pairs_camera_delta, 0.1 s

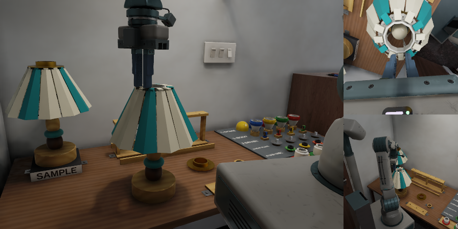R -67 -75 546, -3 97 25, 82 17 -55, 18. Base. Camera 1157, 2 -96 -26

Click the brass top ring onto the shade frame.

position x=+3 y=-16 z=+0 rotation rx=+0.0 ry=+0.0 rz=+0.1 grip=+40 | base forward=+0 left=+0 turn_left=+0.0
